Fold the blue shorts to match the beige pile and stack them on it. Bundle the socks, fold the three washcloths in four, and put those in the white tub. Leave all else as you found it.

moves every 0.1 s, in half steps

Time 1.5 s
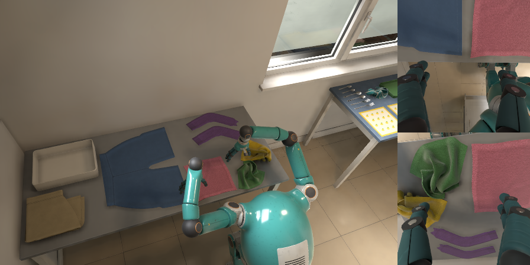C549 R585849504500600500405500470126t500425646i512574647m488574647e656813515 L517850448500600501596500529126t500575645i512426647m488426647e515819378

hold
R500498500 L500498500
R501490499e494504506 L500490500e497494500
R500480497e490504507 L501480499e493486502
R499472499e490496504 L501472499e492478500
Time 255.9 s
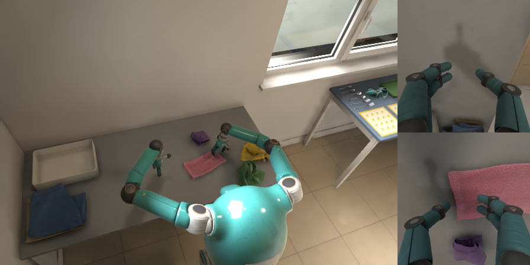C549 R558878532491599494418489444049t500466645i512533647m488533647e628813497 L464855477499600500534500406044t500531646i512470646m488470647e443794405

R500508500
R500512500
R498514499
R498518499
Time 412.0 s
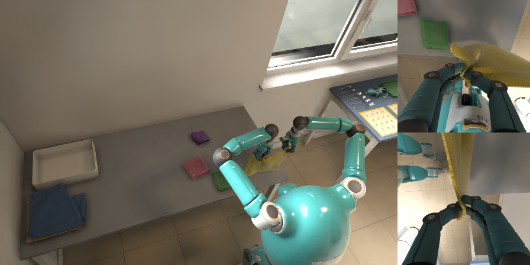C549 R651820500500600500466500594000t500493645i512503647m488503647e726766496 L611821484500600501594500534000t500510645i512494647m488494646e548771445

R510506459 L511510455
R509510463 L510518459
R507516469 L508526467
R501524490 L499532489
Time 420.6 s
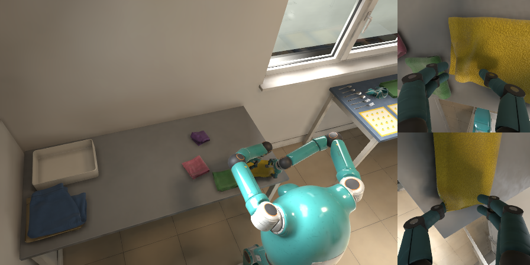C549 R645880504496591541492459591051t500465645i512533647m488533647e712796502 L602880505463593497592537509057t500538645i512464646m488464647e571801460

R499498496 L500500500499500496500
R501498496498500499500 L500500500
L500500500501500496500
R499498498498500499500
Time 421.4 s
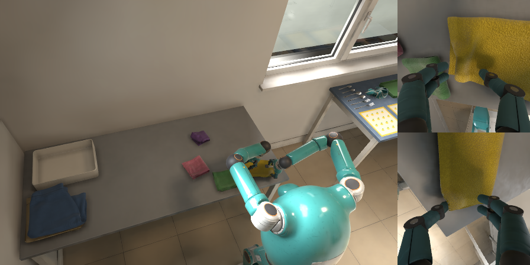C549 R645879503497592538492462592051t500465645i512533647m488533647e712796502 L602879505467594497594533509057t500538645i512464646m488464647e568801459

R499498498498500499500 L500500500501500498500
R499498498 L500500500501500496500
hold
hold
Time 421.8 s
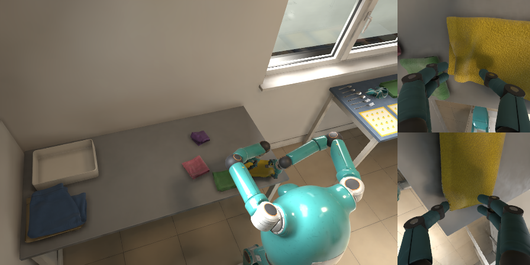C549 R645879502497593537492462592051t500465645i512533647m488533647e712796502 L602879505469595498595531509057t500538645i512464646m488464647e567801459

hold
R502498494496500501500 L498496499499500498500
R501494490494500500500 L498492499499500496500
R499490487492500500500 L498490499500500492500
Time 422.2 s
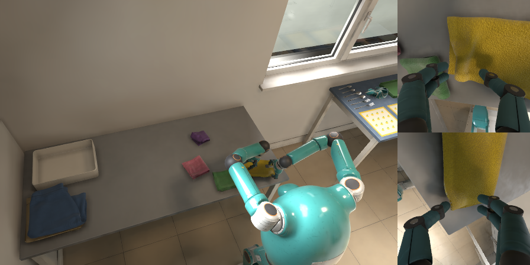C549 R645878501497594535492465593051t500465645i512533647m488533647e713795502 L602879505471596497595529509057t500538645i512464646m488464647e566801458

R500486485488500499500 L498486499501500490500
R501480488486500498500 L498480499501500488500
R502476492484500499500 L496476501502500486500
R501474496484500499500 L496474499501500484500
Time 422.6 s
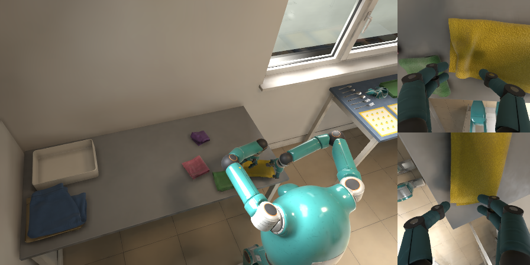C549 R645874498497597526491474596051t500465645i512533647m488533647e715792502 L602875505479598499597521509057t500538645i512464646m488464647e561799456

R500472500486500498500 L496472499500500485500
R500474500488500499500 L496474499501500488500
R502476501490500499500 L496476501501500490500
R502480501492500500500 L498482499500500492500
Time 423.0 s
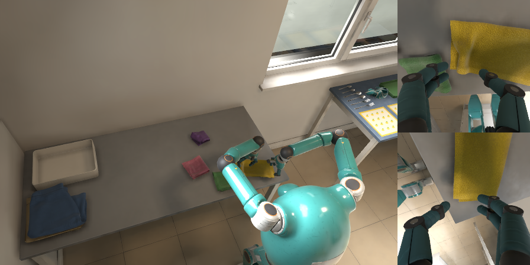C549 R645869498498599517491483598051t500465645i512533647m488533647e717789502 L601869505489599499599511509057t500538645i512464646m488464647e556797453

R501486502494502498500 L498486499
L498494499501500498500
R500498500
hold
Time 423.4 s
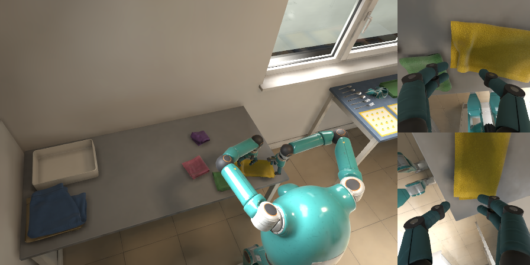C549 R646867498499599514492486599051t500465645i512533647m488533647e717788502 L601867505491600500599509509057t500538645i512464646m488464647e554796453

hold
R506498502498494501500e507490498 L500504500499500498500t500496500i500504500m500504500
R512496503498488499500 L498510499t500495500i500505500m500505500
R517494507498482499500 L499516498501500496500t500495500m500505500
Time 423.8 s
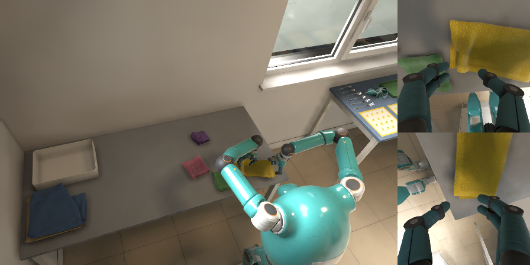C549 R647867498498599513487487598051t500465645i512533647m488533647e719786502 L601868505492600499599508509051t500535646i512467646m488466647e554797452

R521492508498478499500 L497520495501500496500i500502500
R524492511496472499500 L497524495500500494500t500488497i500509499m500509498
R527490514496470499500 L497526497500500494500t500496499i500503500m500503499
R527492516496468499500 L497526497500500494500t500501500i500500501m500499500
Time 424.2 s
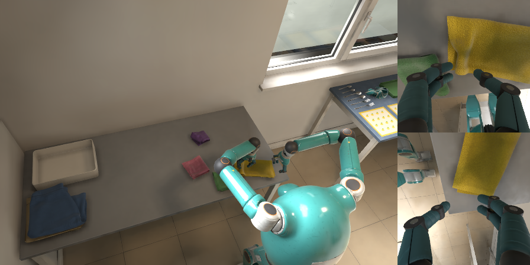C549 R651865500497599511471489595051t500465645i512533647m488533647e725785500 L600872504496600499600504509038t500527644i512472646m488472646e552800451

R525492515496468499500 L499524498502500492500i500497501m500497501
R525494515494466498500 L499524496502500492500
R526496518494466498500 L499524496500500492500t500502501
R525498520496466499500 L501524498
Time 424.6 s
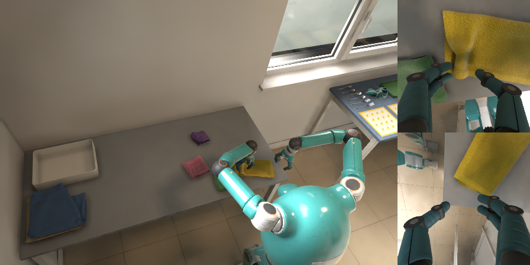C549 R657863504496600506446492584051t500465645i512533647m488533647e732784498 L600878503502600500600498509043t500531645i512470647m488470647e550804449

R523500521498466499500 L501522498
R522500523501466498500 L501520498501500498500
R518500524500468500500 L500518500
R514500523500470500500 L498516499
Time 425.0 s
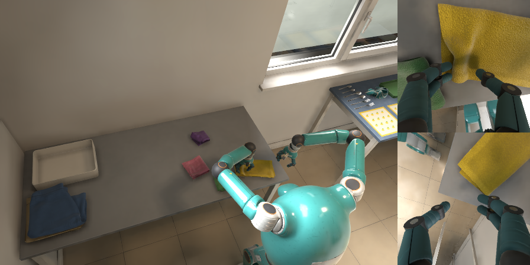C549 R662863509495600505427493568051t500465645i512533647m488533647e736784497 L600883503504600500600496509044t500532646i512470647m488470647e550806449

R512500522500474500500 L500514500
R509500519500480500500 L500510500
R506500514500486500500 L500508500
R504500507
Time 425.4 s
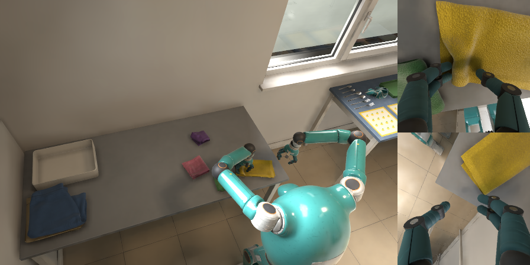C549 R664863513494600504417493555051t500465645i512533647m488533647e738784496 L600885503504600500600496509044t500532646i512470647m488470647e550808449

R501500502500498500500
R500500500
hold
Lt500495500i500505500m500504500
Lm500505500
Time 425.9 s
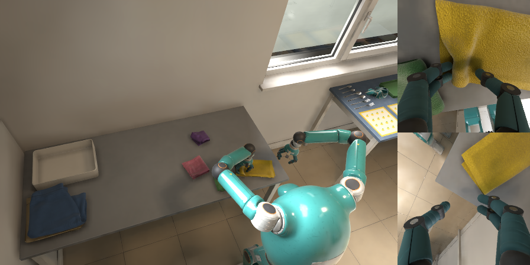C549 R664863514494600504416493554051t500465645i512533647m488533647e738784496 L600885503504600500600496509042t500530646i512471647m488471647e550808449

Lt500495500i500505500m500505500
Lt500495500i500505500m500505500
Lt500495500i500505500m500505500
Lt500495500i500505500m500505500
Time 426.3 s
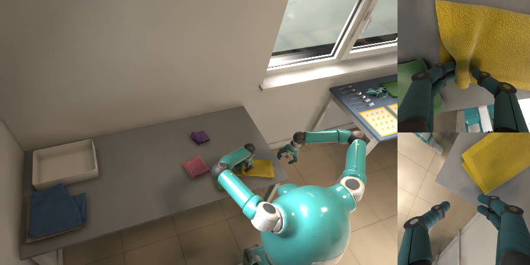C549 R664863513494600504416493554051t500465645i512533647m488533647e738784496 L600885503504600500600496509028t500523646i512478647m488478647e550808449

Lt500495500i500505500m500505500
Lt500495500i500505500m500505500
Lt500495500i500506500m500505500
Lt500495500i500506500m500505500
